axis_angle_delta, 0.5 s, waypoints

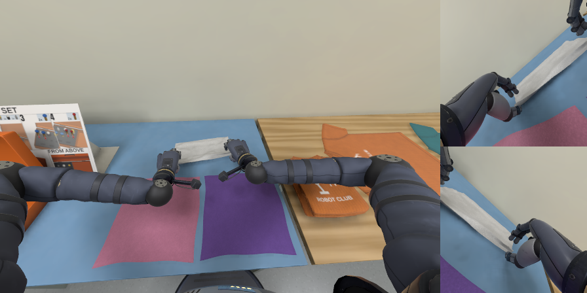R 568 -69 37, 53 10 -84, 81 26 53, 27, tips 15 26 124, 24 68 125, 6 68 125, -10 40 65, -21 39 58. L 525 159 37, 53 10 -84, -85 1 -53, 26, tips 15 -26 124, 24 -67 126, 6 -68 125, -10 -40 66, -21 -39 59. Base. Head -3 46. Camera 131 -4 531, 70 -4 -72, -5 -100 0

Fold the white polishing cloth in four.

right position: -0.4 -0.1 5.5; rotation: -0.19 0.98 -0.01 17.4; gripper: 4.5; thumb: 0.0 -0.9 0.0; index: 0.0 0.9 0.0; middle: 0.0 1.0 0.0; ring: 0.0 0.0 0.1; little: 0.0 -0.1 0.1
left position: -0.4 -0.1 5.6; rotation: -0.18 0.98 0.00 17.4; gripper: 4.4; thumb: 0.0 0.9 0.0; index: 0.0 -0.9 0.0; middle: 0.0 -0.8 0.0; ring: 0.0 0.0 0.0; little: 0.0 0.0 0.1
base: 0.0 0.0 0.0
